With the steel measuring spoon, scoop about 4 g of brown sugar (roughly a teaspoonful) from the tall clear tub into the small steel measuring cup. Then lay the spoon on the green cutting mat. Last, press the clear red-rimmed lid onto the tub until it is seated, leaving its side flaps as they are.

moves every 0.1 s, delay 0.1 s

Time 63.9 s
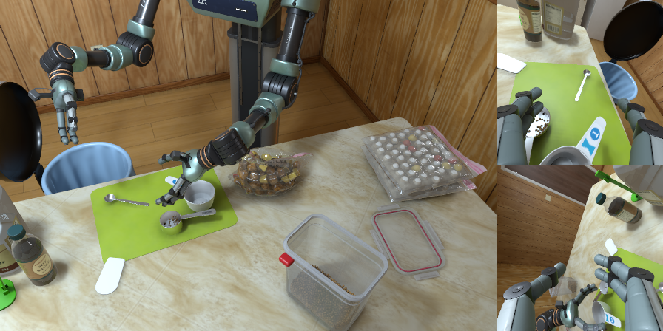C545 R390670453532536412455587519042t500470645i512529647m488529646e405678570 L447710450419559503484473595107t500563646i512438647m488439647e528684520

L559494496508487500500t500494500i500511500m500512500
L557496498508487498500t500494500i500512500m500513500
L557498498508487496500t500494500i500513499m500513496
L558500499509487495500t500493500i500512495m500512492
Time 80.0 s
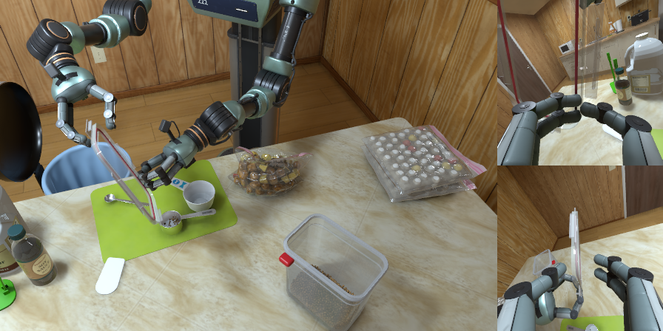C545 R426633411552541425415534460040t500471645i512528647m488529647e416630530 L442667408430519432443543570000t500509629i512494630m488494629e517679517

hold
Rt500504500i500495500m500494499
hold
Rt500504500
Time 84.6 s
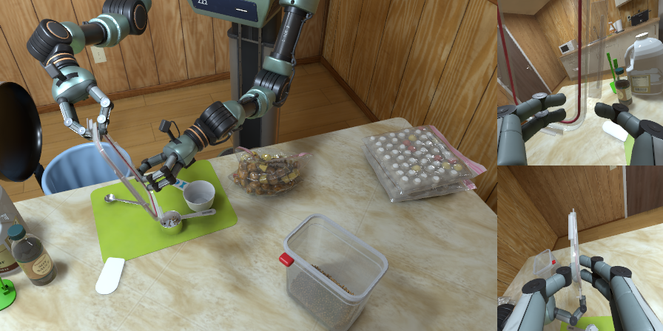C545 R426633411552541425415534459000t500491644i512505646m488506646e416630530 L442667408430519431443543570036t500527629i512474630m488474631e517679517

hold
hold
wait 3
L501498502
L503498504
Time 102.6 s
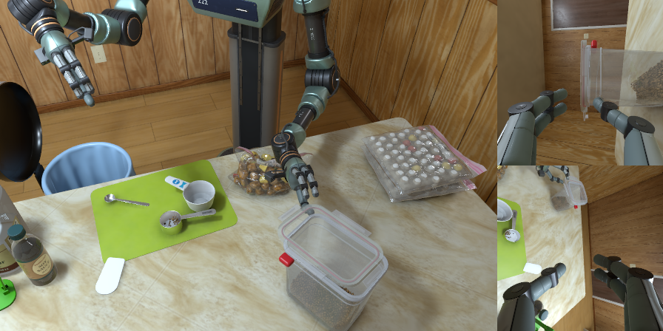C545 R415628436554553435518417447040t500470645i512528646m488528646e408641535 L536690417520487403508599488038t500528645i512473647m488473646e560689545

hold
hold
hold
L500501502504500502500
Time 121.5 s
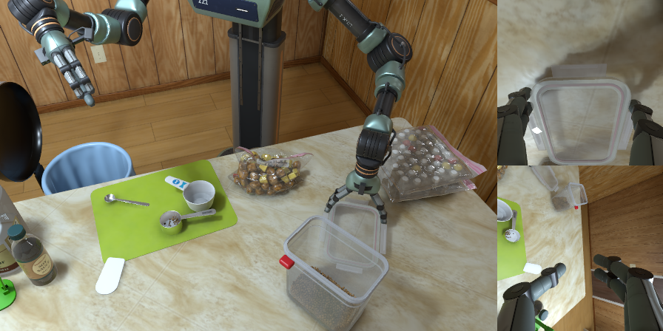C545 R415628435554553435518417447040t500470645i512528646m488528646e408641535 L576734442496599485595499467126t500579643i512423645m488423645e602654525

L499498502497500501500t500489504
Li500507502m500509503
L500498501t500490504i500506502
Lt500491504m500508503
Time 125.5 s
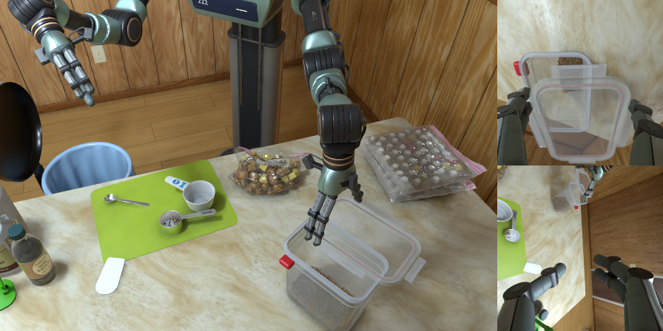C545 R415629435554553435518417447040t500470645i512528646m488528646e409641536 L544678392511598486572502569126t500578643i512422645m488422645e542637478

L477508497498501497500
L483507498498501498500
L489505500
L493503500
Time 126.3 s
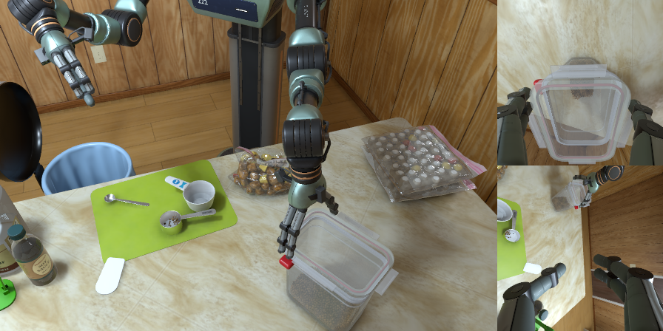C545 R415628435554553435518417447040t500470645i512528646m488528646e409641535 L534683389514598484573500568126t500578643i512422645m488422645e535635477

hold
hold
L500498503
L500498504
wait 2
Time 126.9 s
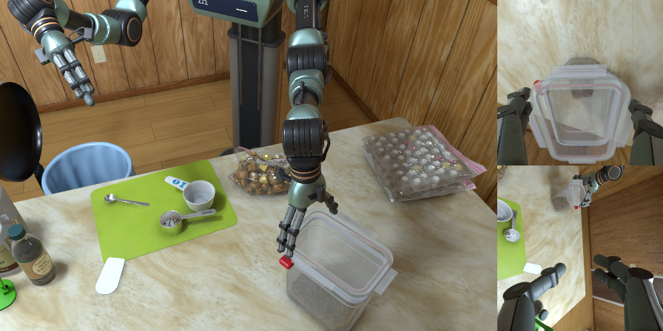C545 R415628435554553435518417447040t500470645i512528646m488528646e409641535 L534683389514598484573500568126t500578643i512422645m488422645e536636478

hold
L500500503
L501502503
L501506503
L501508503500500500500
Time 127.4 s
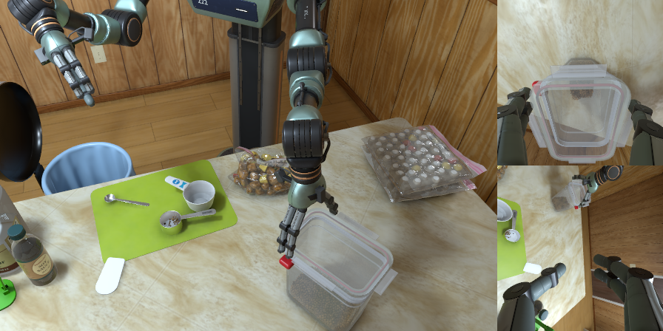C545 R415628435554553435518417447040t500470645i512528646m488528646e409641535 L534684390514598484573500568126t500578643i512422645m488422645e536637478

L500508503
L500506503
L500506502500500500500
L500505502
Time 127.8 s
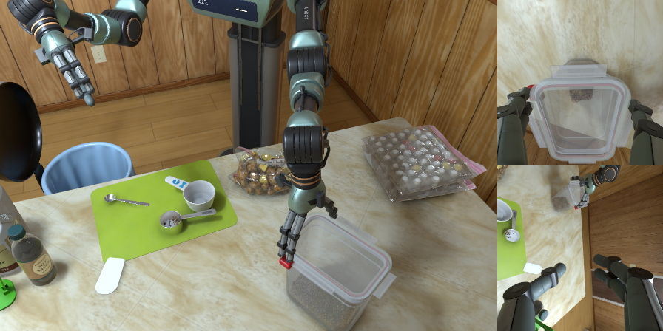C545 R415628435554553435518417447040t500470645i512528646m488528646e409641535 L535688390514598485573500568126t500578643i512422645m488422645e536638478

L499503503
L499501503
L500501503
hold
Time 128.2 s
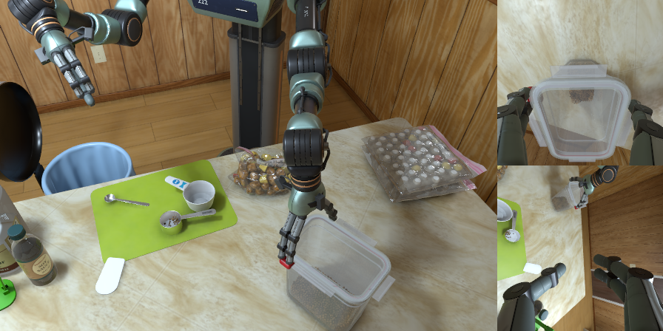C545 R415628436554553435518417447040t500470645i512528646m488528646e409641535 L535689390514598485573501568126t500578643i512422645m488422645e536638478

hold
Lt500491504i500506503m500508503
Lt500497501i500502501m500502501
Lt500501500i500499500m500499500
Lt500502499i500498499m500498499
Lt500503498i500496498m500497498
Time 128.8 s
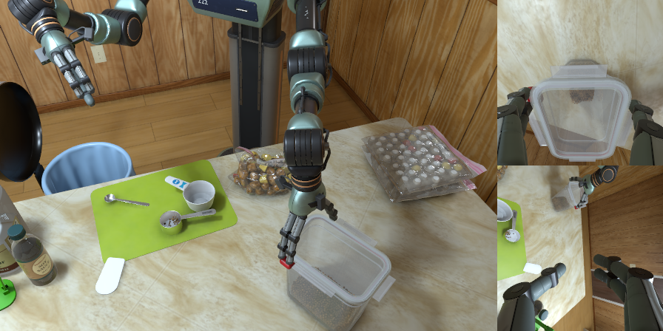C545 R415628435554553435518417447040t500470645i512528646m488528646e409641535 L535689390514598485573501568126t500580643i512422644m488421645e536638478

Lt500504497i500495497m500496497
Lt500508495i500490493m500492494
Lt500506496i500490492
Li500491493m500496497
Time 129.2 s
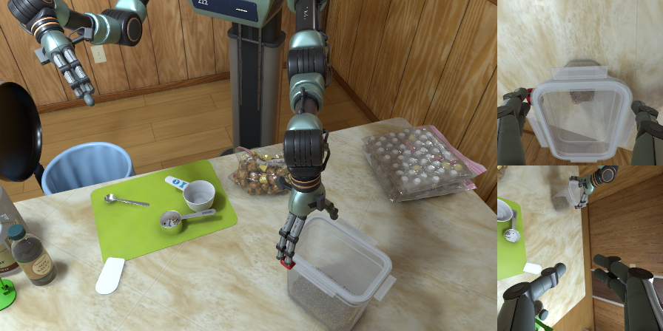C545 R415628435554553435518417447040t500470645i512528646m488528646e408641536 L534690390514598485573500568126t500586639i512415640m488416641e536638478

Li500499499
Li500502502
hold
L499497503
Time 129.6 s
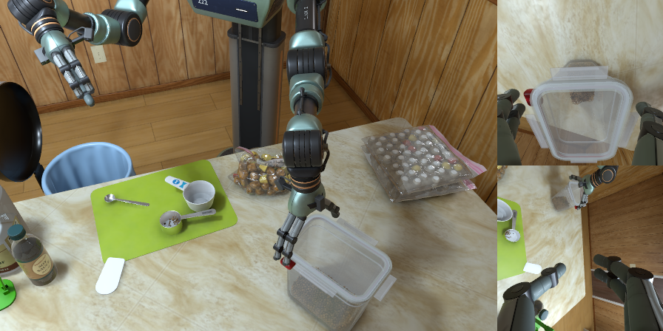C545 R415628435554553435518417447040t500470645i512528646m488528646e408641536 L535690390514598485573500568126t500588637i512412638m488414639e536638478

hold
L500497502t500499501
L500494502
L500489503
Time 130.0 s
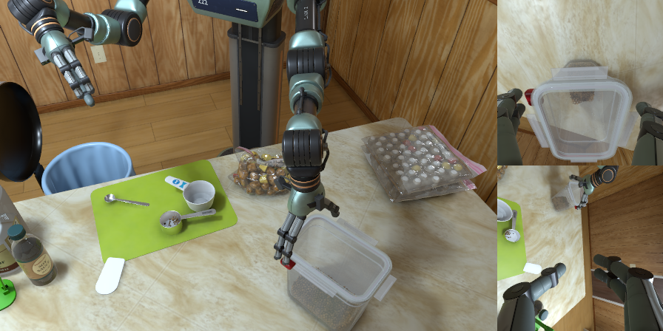C545 R415628435554553435518417447040t500470645i512528646m488528646e409641535 L534689390514598485573500568126t500588638i512413639m488414639e536637478

L500483503
L501478503500500501500t500495503i500505503m500504503
L502477501499498502500t500494504i500506504m500505504
L504481500498496503500i500506504m500505504
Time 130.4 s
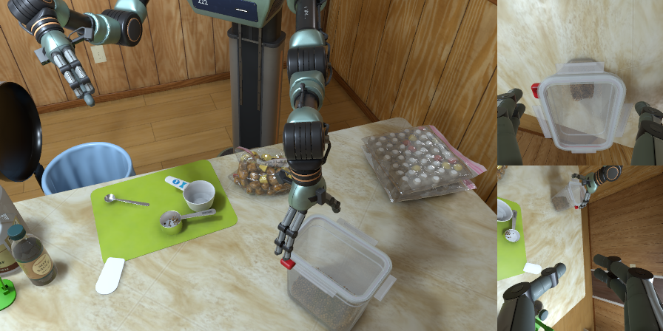C545 R415628435554553435518417447040t500470645i512528646m488528646e409641535 L535682390513598485573501568126t500586639i512415640m488415640e537636477

L506486498497495504500t500495503i500505503m500507504
L507489497495494505500t500496502i500506503m500508504
L507490496495494506500t500496502i500505503m500508504
L509490497495493507500t500497502i500505503m500506503
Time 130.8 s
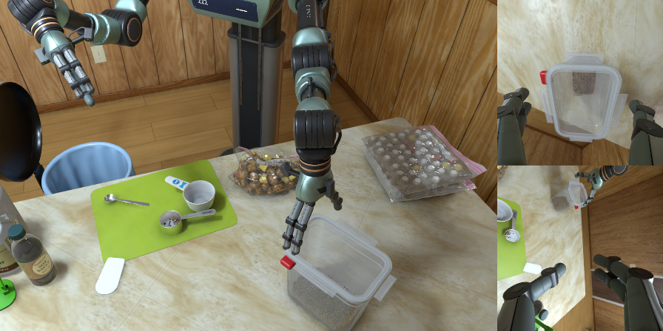C545 R415628435554553435518417447040t500470645i512528646m488528646e409641535 L537677388509598480567509573126t500580643i512421644m488422645e540636477

L509489496495493507500i500504502m500505501
L508491496495493506500t500497501i500505501m500505500
L507493496495493506500t500496501i500505501m500505500
L506496497495493506500t500495501i500506501m500504500
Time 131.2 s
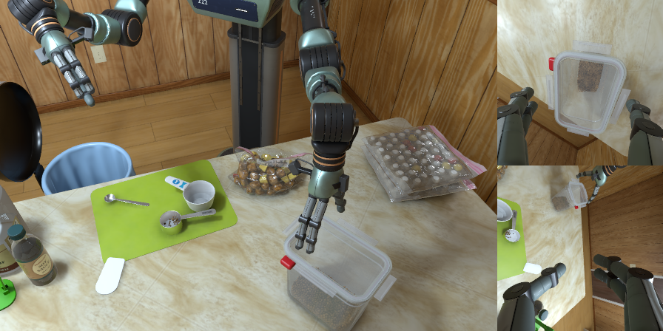C545 R415628435554553435518417447040t500470645i512528646m488528646e409641536 L540674385502597474558520579126t500576645i512427646m488430647e545637478

L506499498495493506500t500496501i500506500m500505500
L505502498495493506500t500494500m500504500
L505502498494493507500i500504500m500504500
L505502498494493507500t500496500i500505500m500504500
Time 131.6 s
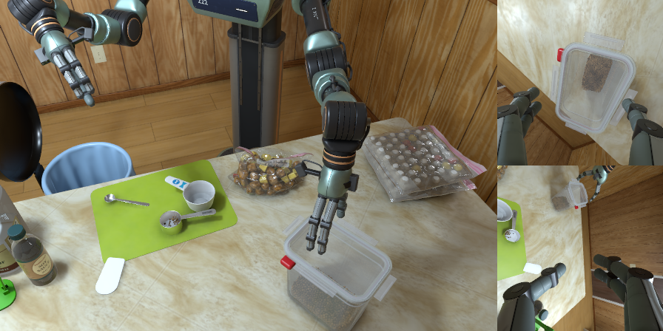C545 R415628435554553435518417447040t500470645i512528646m488528646e408641536 L543674383496594467548530582118t500570646i512434647m488435647e550640480

L505502499495493506500t500496500i500505500m500504500
L505502498496493506500t500496500i500505500m500504500
L505502498495493506500t500496500i500505500m500504500
L505502498495493506500t500496500i500505500m500504500
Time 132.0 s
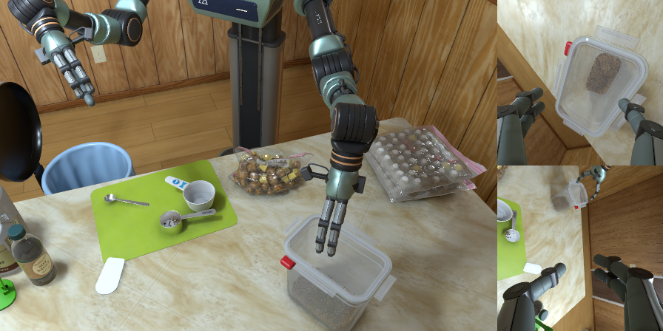C545 R415628435554553435518417447040t500470645i512528646m488528646e408641536 L545675381491591460536540584108t500565646i512439647m488440647e554644482

L505502499495494506500t500497500i500505500m500504500
L504501499496494506500t500496500i500505500m500504500
L504501499496495504500t500496500i500505500m500504500
L502500499497497503500t500496500i500505500m500504500
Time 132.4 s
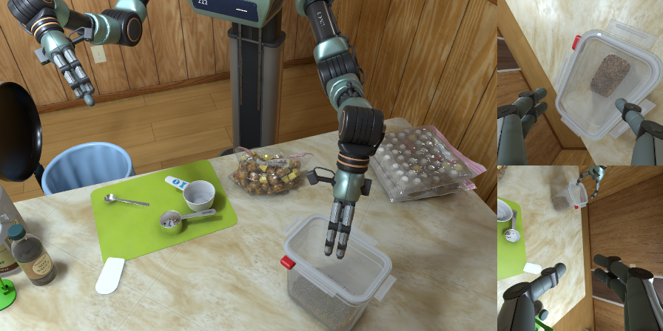C545 R415628435554553435518417447040t500470645i512528646m488528646e408641535 L547677380488588453524548584099t500560646i512445647m488444647e558647484

Lt500496500i500505500m500504500
Lt500496500i500505500m500505500
Lt500496500i500505500m500505500
Lt500496500i500505500m500505500
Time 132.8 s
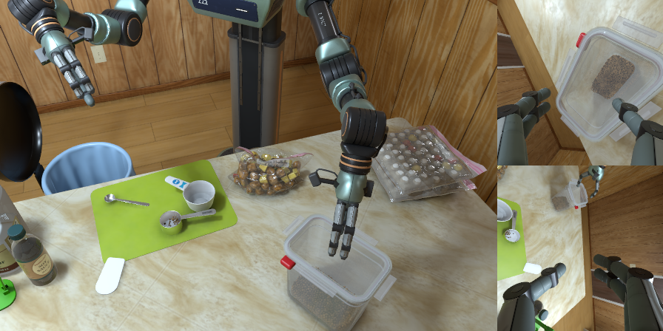C545 R415628435554553435518417447040t500470645i512528646m488528646e408641535 L547677379487587452522550584086t500555646i512452647m488450647e559647484

Lt500496500i500505500m500505500
Lt500496500i500505500m500505500
Lt500496500i500505500m500505500
L499498501t500496500i500505500m500505500
Lt500496500i500505500m500505500
Lt500496500i500505500m500505500
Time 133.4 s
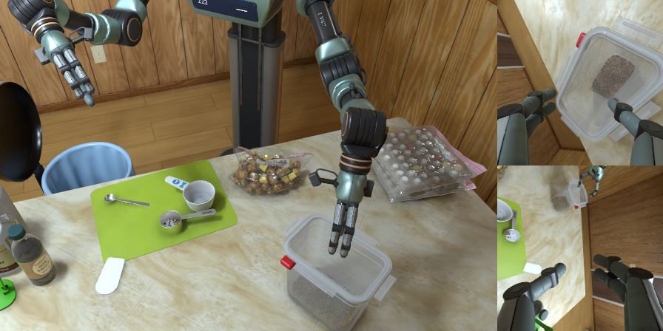C545 R415628435554553435518417447040t500470645i512528646m488528646e408641535 L547677379487587452522550584074t500549646i512459647m488457647e559647484

Lt500496500i500505500m500505500
Lt500496500i500505500m500505500
Lt500496500i500505500m500505500
Lt500495500i500505500m500505500
Lt500495500i500505500m500505500
Lt500495500i500505500m500505500
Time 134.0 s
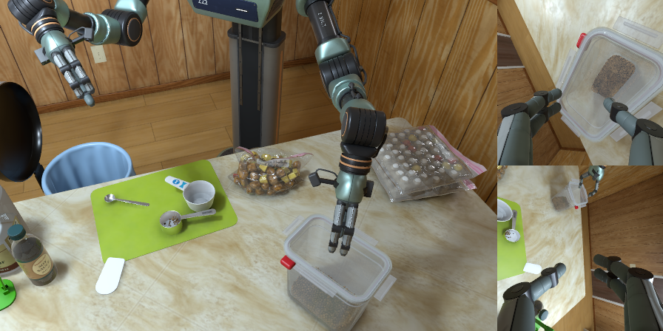C545 R415628435554553435518417447040t500470645i512528646m488528646e408641535 L547677379487587452522550584059t500542646i512467647m488465647e559647484

Lt500495500i500505500m500505500
Lt500495500i500505500m500505500
Lt500495500i500505500m500505500
Lt500495500i500505500m500505500
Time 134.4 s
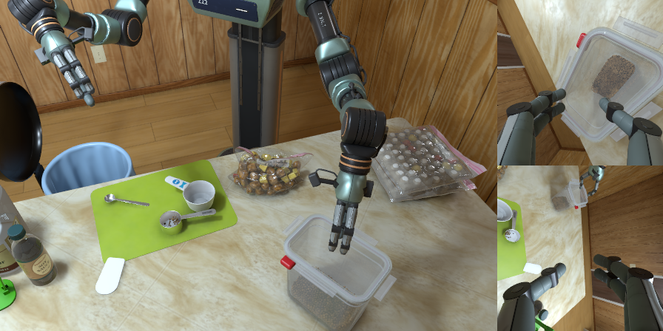C545 R415628435554553435518417447040t500470645i512528646m488528646e408641535 L547677379487587452522550584046t500536646i512473647m488471647e559647484

Lt500495500i500505500m500505500
Lt500495500i500505500m500505500
Lt500495500i500505500m500505500
Lt500494500i500505500m500505500
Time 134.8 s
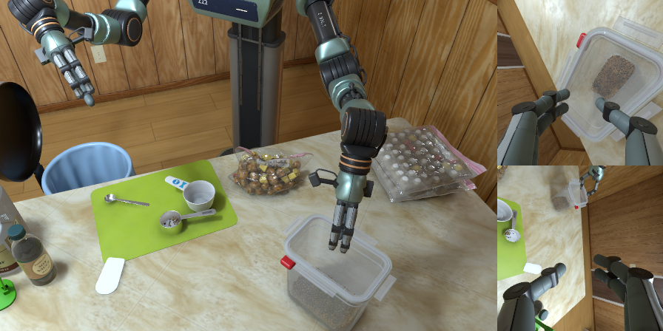C545 R415628435554553435518417447040t500470645i512528646m488528646e408641535 L547677379487587452522550584035t500530646i512478647m488477647e559647484

Lt500494500i500505500m500505500
Lt500494500i500505500m500505500
Lt500494500i500505500m500505500
Lt500494500i500505500m500505500
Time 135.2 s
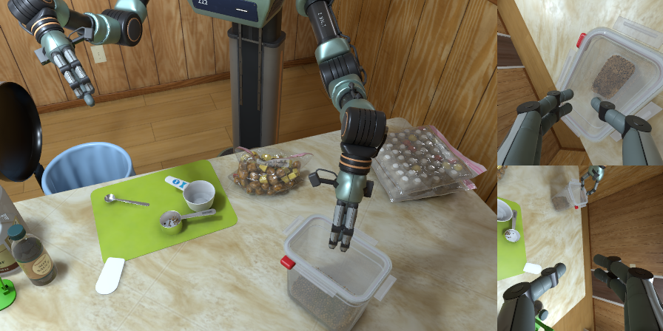C545 R415628435554553435518417447040t500470645i512528646m488528646e408641535 L547677379487587452522550584023t500523646i512484647m488482647e559647484

Lt500494500i500505500m500505500
Lt500494500i500505500m500506500
Lt500494500i500505500m500506500
Lt500494500i500505500m500506500
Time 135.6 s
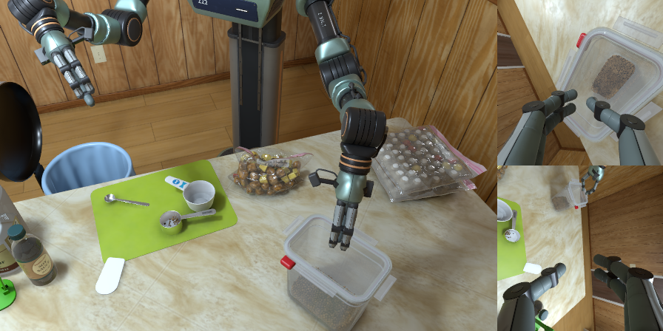C545 R415628435554553435518417447040t500470645i512528646m488528646e408641535 L547677379487587452522550584010t500516646i512489647m488489647e559647484

Lt500494500i500505500m500506500
Lt500494500i500505500m500506500
L500499502t500494500
L500501502t500494500
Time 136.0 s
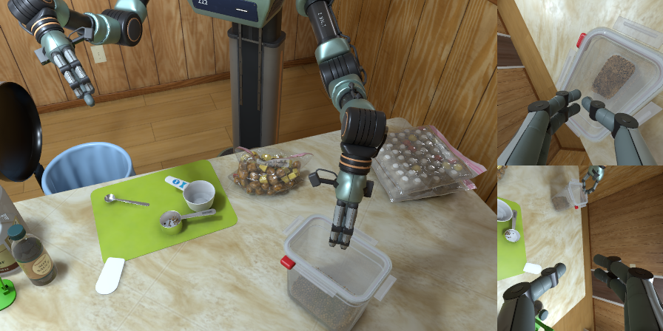C545 R415628435554553435518417447040t500470645i512528646m488528646e408641535 L547677379487587452522550584000t500509646i512495647m488495647e559647484

L500505503t500494498i500505498m500505498
L501508503t500487493i500511495m500510495
L501510502t500486492i500512494m500511494
L501510502t500485492i500513494m500512494
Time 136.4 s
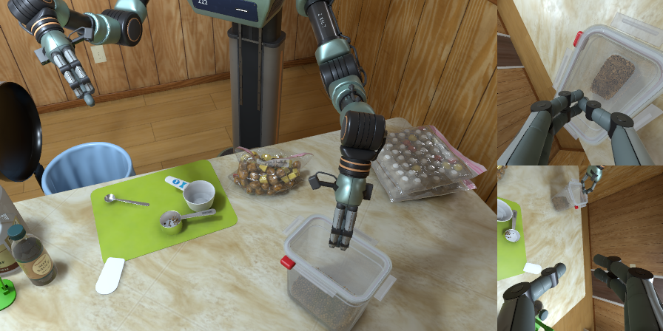C545 R415628435554553435518417447040t500470645i512528646m488528646e408641535 L547680379487587452522550584000t500505644i512498646m488498646e559648485

L501511502t500488493i500510495m500510495
L501510502t500494497i500504498m500505498
L500509502t500501500i500499500m500499500
L499508502
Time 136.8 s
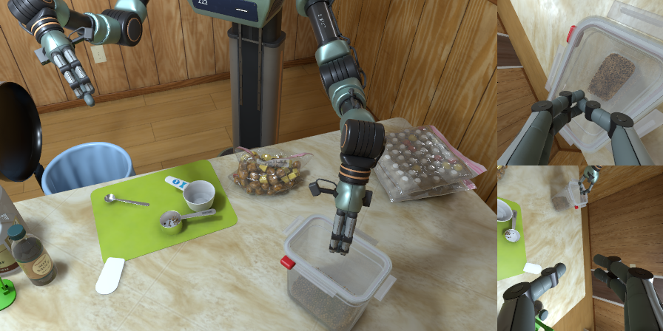C545 R415628435554553435518417447040t500470645i512528646m488528646e408641535 L548685379487587452522550584000t500505644i512498646m488498646e559650486

L499507502
L500510502t500499499i500503499m500503499
L500512502t500490495i500511495m500511495
L500512502t500483489i500518490m500518490
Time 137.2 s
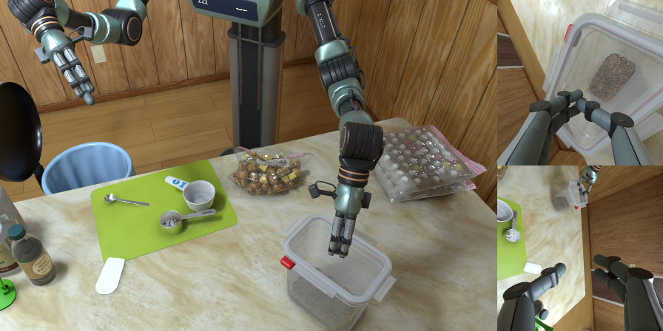C545 R415628436554553435518417447040t500470645i512528646m488528646e408641535 L548686379487586450522551583000t500502642i512496646m488496646e559650486

L500513502t500484491i500519491m500519491
Lt500489493i500515493m500516493
Lt500494497i500511496m500512496
Lt500497499i500509497m500509497
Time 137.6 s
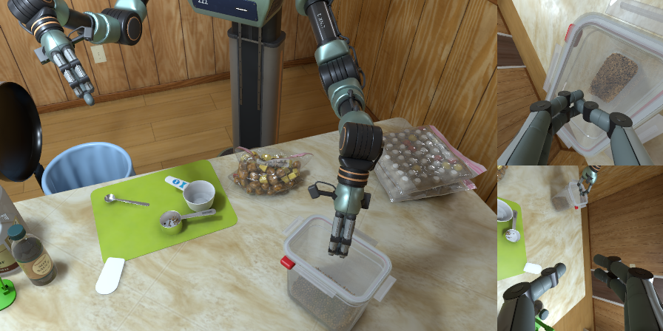C545 R415628436554553435518417447040t500470645i512528646m488528646e408641535 L548686379487585449522552582000t500500642i512497646m488497646e559651486

Lt500500501i500506499m500506499
L500513502t500501501i500505499m500505499
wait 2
L500509502
L500504502
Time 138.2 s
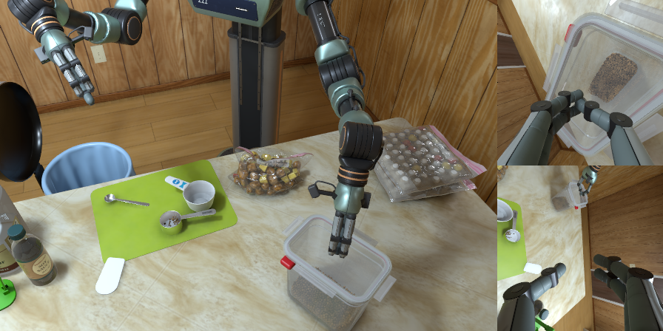C545 R415628436554553435518417447040t500470645i512528646m488528646e408641535 L548686379487585450522552583000t500501643i512496646m488496647e559651486

L500495502
L501485504i500504498
L501471507t500509502i500495500m500495500
L502460512t500524503i500480501m500480501
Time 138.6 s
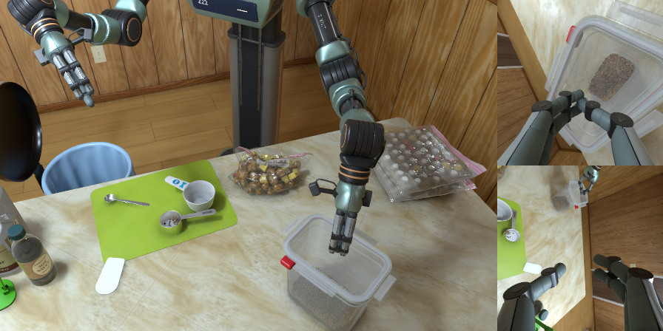C545 R415629435554553435518417447040t500470645i512528646m488528646e408641535 L548681380487587452522550584000t500504644i512497646m488497647e560650486

L504454516t500529502i500468500m500468500
L504452518t500529500i500473500m500473500
L504451518t500518499i500479499m500479499
L503456516
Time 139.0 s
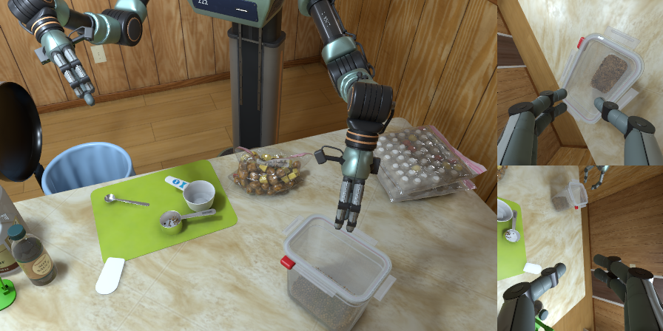C545 R415628436554553435518417447040t500470645i512528646m488528646e408641535 L550662386487586451522550584050t500535645i512468647m488468647e566646486

L503467512i500494500
L502478509
L500490505
hold
